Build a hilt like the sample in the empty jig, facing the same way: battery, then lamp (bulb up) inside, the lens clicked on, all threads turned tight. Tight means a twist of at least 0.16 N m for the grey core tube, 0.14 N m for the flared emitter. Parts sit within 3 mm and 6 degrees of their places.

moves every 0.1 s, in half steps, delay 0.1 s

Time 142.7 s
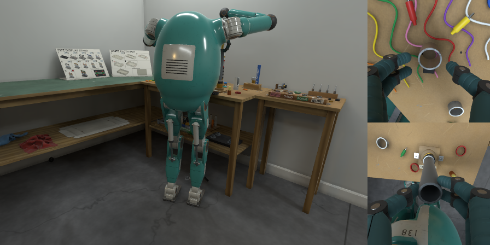C519 R568498656501600500586500450024t500480645i512520646m488521646e634455625 L500556723500600500591500541050t500534646i512467647m488467647e433485696

R500490500
hold
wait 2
R498502499
R498504499
R499508497
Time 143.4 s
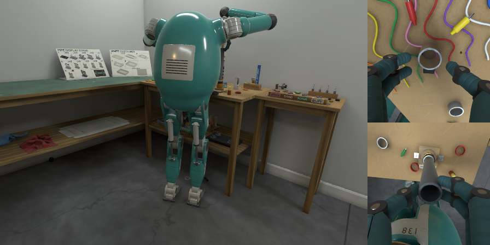C519 R568497656501600500586500450024t500480645i512520646m488521646e634454625 L500556723500600500591500541050t500534646i512467647m488467647e433485696

R501510498
R500510500
R500500500
hold
hold
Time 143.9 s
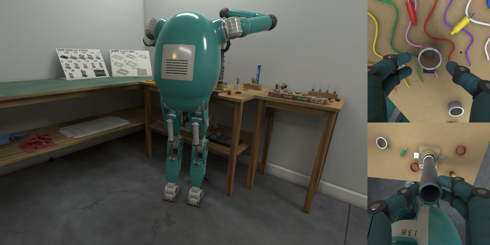C519 R568498656501600500586500450024t500480645i512520646m488521646e635455625 L500556723500600500591500541050t500534646i512467647m488467647e433485696

hold
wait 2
R500498500
R500494500
R500490500
R500492500
